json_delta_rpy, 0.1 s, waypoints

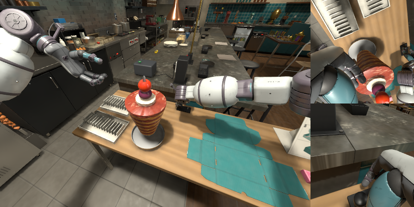R 885 -129 54, 30 22 -93, 58 -82 0, 32, tips 21 22 153, 22 94 155, 9 55 93. L 624 276 434, -8 -99 -8, 0 -8 100, 43, tips 22 -26 153, 30 -89 155, 6 -89 155. Base. Head 6 41. Camera 223 9 622, 75 8 -66, 10 -99 0

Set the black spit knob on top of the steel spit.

{"right": {"position": {"x": 0.2, "y": -0.7, "z": -16.6}, "rotation": {"roll": 0.0, "pitch": -0.3, "yaw": -0.1}, "grip": 0.28, "middle": {"middle_x": 0.0, "middle_y": 0.0, "middle_z": 0.1}}, "left": {"position": {"x": -0.9, "y": -0.2, "z": 0.0}, "thumb": {"thumb_x": -0.2, "thumb_y": 0.4, "thumb_z": 0.2}, "index": {"index_x": 0.0, "index_y": -0.1, "index_z": 0.0}, "middle": {"middle_x": 0.0, "middle_y": -0.1, "middle_z": 0.0}}, "base": {"forward": 0.1, "left": -0.1, "turn_left": 0.0}, "head": {"pan": 0.1, "tilt": 0.0}}
